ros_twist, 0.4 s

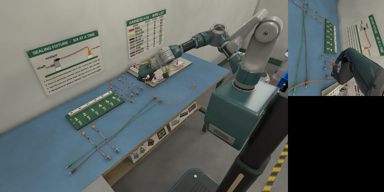R 558 11 982, 31 -22 -93, 58 82 0, 0, tips 20 36 106, 19 55 107, 6 45 63, -10 43 56, -22 42 51. Base. Camera -76 611 1608, 56 -52 -65, -69 -73 -1

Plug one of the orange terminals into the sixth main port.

twist: {linear: {x: 0.002, y: 0.000, z: -0.001}, angular: {x: 0.00, y: 0.00, z: 0.00}}
gripper: {position: 0.001}
thumb: {thumb_x: 0.000, thumb_y: 0.000, thumb_z: 0.000}
index: {index_x: 0.000, index_y: 0.000, index_z: 0.000}
middle: {middle_x: 0.000, middle_y: 0.000, middle_z: 0.000}
ring: {ring_x: 0.000, ring_y: 0.000, ring_z: 0.000}
little: {little_x: 0.000, little_y: 0.000, little_z: 0.000}
cmd_vel: {linear: {x: 0.099, y: -0.111}, angular: {z: 0.005}}
